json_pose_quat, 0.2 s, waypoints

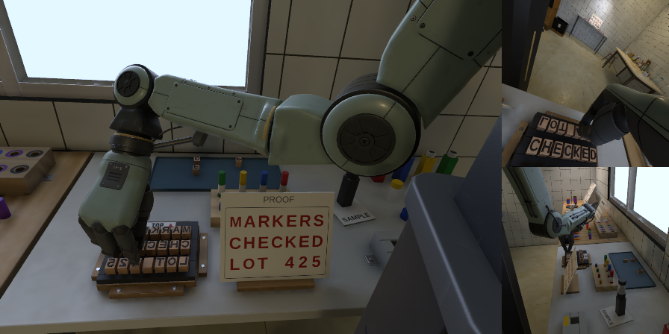R 62 434 68, 0 0 -100, -100 -1 0, 0, tips 19 50 148, 24 62 150, 8 54 76, -14 52 67. Base. Camera -239 199 470, 83 14 -54, 22 -97 8
{"arm": {"position": [0.062, 0.434, 0.068], "rotation": [0.001, -0.712, 0.702, 0.000], "gripper": 0.000, "thumb": [0.019, 0.050, 0.148], "index": [0.024, 0.062, 0.150], "middle": [0.008, 0.054, 0.076], "ring": [-0.014, 0.052, 0.067]}, "base": [0.000, 0.000, 0.000]}

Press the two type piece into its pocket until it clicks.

{"arm": {"position": [0.062, 0.435, 0.067], "rotation": [0.001, -0.712, 0.702, -0.001], "thumb": [0.020, 0.056, 0.146], "index": [0.023, 0.054, 0.148], "middle": [0.008, 0.054, 0.078], "ring": [-0.014, 0.051, 0.069]}}
